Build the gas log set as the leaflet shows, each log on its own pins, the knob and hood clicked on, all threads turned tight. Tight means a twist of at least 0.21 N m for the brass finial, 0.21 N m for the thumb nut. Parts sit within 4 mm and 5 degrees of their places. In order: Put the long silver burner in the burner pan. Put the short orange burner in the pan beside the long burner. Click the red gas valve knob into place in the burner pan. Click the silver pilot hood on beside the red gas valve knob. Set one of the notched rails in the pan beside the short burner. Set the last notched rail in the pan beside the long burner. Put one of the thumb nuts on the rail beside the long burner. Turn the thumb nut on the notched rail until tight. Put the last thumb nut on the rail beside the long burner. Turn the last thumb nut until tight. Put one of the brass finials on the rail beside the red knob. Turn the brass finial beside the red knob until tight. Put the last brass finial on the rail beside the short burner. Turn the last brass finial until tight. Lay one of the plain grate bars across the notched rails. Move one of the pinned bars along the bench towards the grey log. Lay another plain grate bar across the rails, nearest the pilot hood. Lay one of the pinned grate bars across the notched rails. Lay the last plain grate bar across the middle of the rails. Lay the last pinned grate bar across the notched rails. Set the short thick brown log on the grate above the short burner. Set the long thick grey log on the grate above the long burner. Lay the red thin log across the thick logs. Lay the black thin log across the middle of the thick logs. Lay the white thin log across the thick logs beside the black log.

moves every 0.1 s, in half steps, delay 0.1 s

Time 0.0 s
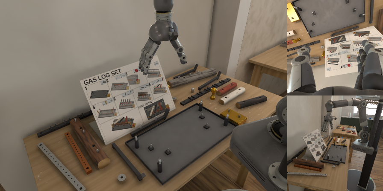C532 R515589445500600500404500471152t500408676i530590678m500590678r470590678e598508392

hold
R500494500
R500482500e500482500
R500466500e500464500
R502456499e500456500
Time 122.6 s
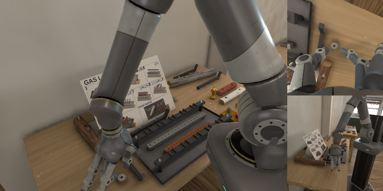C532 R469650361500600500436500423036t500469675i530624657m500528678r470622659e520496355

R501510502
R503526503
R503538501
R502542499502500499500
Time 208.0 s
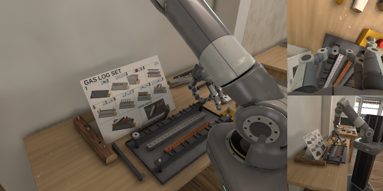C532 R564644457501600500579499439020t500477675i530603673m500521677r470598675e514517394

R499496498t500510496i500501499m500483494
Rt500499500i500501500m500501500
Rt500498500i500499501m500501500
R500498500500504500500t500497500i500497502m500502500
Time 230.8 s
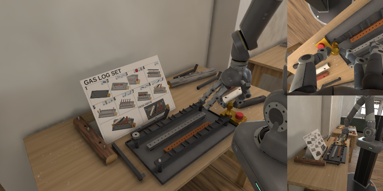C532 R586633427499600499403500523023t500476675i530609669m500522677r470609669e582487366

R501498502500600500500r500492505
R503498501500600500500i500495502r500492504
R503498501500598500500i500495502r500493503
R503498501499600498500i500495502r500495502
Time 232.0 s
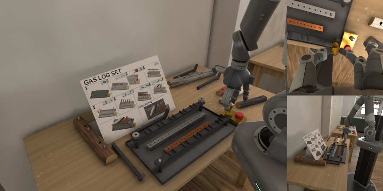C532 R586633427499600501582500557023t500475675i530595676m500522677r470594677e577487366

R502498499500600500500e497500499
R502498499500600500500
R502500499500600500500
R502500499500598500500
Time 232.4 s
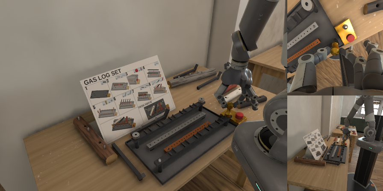C532 R586633427500600501598500483023t500475675i530595676m500522677r470594677e575487366

R502498499500600500500
R500498500500604500500
R500500500499604498500t500508498m500489497
R500500500499604498500t500499500m500499500
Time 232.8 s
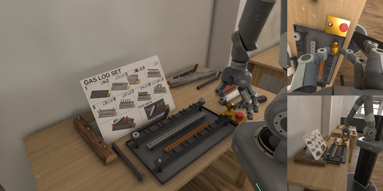C532 R586633427500600500557500418023t500475675i530595676m500522677r470594677e570488366

R500498500500586500500t500498500m500501500
R500500500500546500500t500497500m500502500
Rt500496500m500503499
R500500500
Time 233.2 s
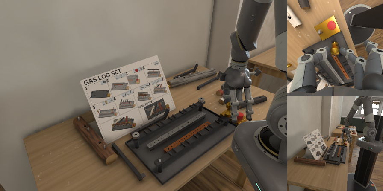C532 R586633427501600500510500400028t500473676i530595676m500524678r470594677e567488366

Rt500498500m500502500
R500500500500482500500t500499500i500511494m500502500r500511494
R500500500500442500500t500499500i500520489m500502501r500519489
R500500500500408500500i500520488m500502500r500520488
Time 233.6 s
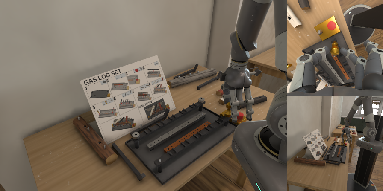C532 R586633427501600500522500402034t500470676i530600673m500527678r470599674e569488366

R501500497500396500500i500518488r500519487
R500500500501396502500i500512491m500501500r500513490
R500500500501398502500r500509493
R500500500500398500500i500503497
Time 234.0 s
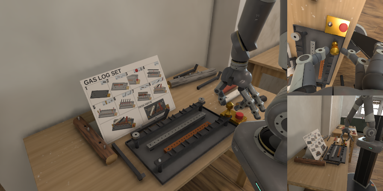C532 R586633427500600501585500447036t500469676i530622659m500528678r470621660e573487366

R500498500500400500500i500502498
R501498502500402500500
R501500502500402500500
R500500500500400500500
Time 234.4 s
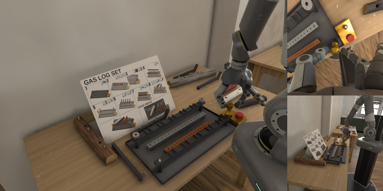C532 R586633427500600501598500521036t500469676i530624657m500528678r470624657e576487366

R499500498500400500500
R499500498500400500500
R500500500500400500500
R501500502500402500500
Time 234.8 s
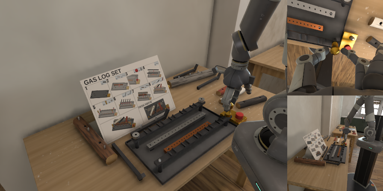C532 R586633427500600501554500584036t500469676i530624657m500528678r470624657e578487366

R500498500500402500500
R500498500500400500500
R500500500500400500500
R500500500500402500500
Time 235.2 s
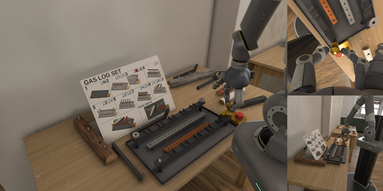C532 R586633427499600500480499598036t500469676i530624657m500528678r470624657e580486366

R500500500500402500500
R500500500500400500500
R500500500500400500500
R500500500500402500500
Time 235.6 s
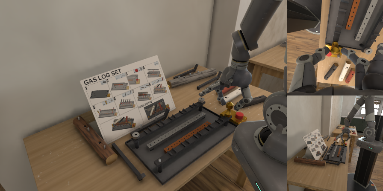C532 R586633427499600500417500556036t500469676i530624657m500528678r470624657e581486366

R499500498500402500500
R499500498500400500500
R500500500500400500500t500505500m500496500
R500500500500402500500
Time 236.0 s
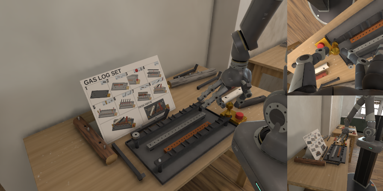C532 R586633427500600500400500492036t500469676i530624657m500528678r470624657e582486366

R500500500500408500500t500505500m500496500e513500499
R500500500500438500500t500505500m500496500
Rt500499500m500496500
Rt500501499m500498499
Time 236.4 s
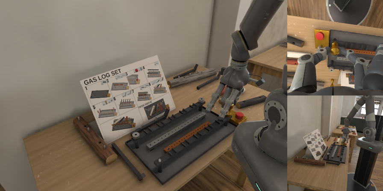C532 R586633427500600499427500432027t500474676i530624657m500524678r470624657e584486366

Rt500507497i500496504m500489496r500496503
Rt500514495i500493506m500482493r500493506
R500500500500534500500t500516495i500493506m500478492r500492506
R500498500500576500500i500492506r500492506
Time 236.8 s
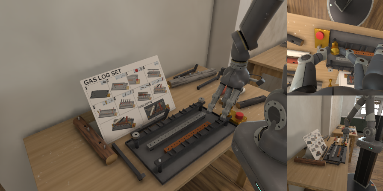C532 R586633427500600499424500435024t500475675i530620661m500523677r470620661e584487366

R500498500500596500500i500492506r500492506
R500500500502600499500i500492506r500492505
R500500500502600499500i500492505r500492505
R501500502500600500500i500492505r500492505
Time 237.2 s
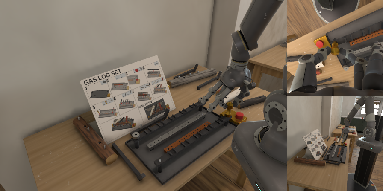C532 R586633427500600500400500493023t500476675i530612667m500523677r470611667e583486366

R501500502500600500500i500493504r500492505
R501500502500600500500i500492504r500492505
R501500502500598500500r500491504
R501500502500598500500i500494503
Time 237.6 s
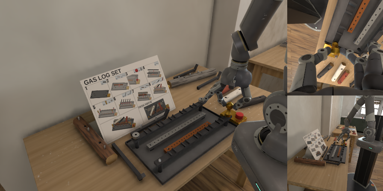C532 R586633427500600500430500572023t500476675i530602673m500523677r470601674e581487366

R503500501500600500500i500494503r500495502
R503500501500600500500
R503500501500600500500
R503500501500600500500
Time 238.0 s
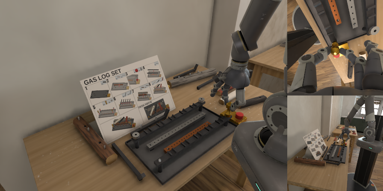C532 R586633427500600500491500600023t500476675i530596676m500523677r470595676e580487366

R503500501500598500500
R503500501500598500500
R503500501499600498500
R502500499499600498500e496500502
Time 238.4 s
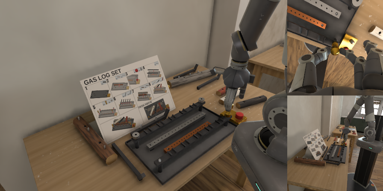C532 R586633427500600500570500572023t500476675i530595676m500522677r470594676e577487366

R504500498500600500500
R504500498500600500500
R502500499500600500500
R502500499500602500500
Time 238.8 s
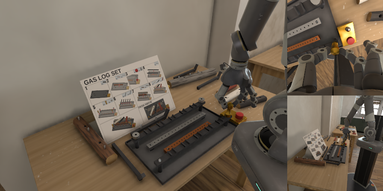C532 R586633427500600500600500502023t500475676i530595676m500522677r470594676e575487366

R501500497500604500500
R501500497500602500500
R502500499500602500500t500513495m500481493
R500500500500606500500t500506498m500491497
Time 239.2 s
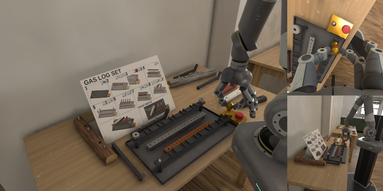C532 R586633427500600500571500430023t500475676i530595676m500522677r470594676e572487366

R500500500500608500500t500499500m500501500
R500500500500580500500t500498500m500502500
R500500500500534500500t500497500m500502500
Rt500496500m500503500
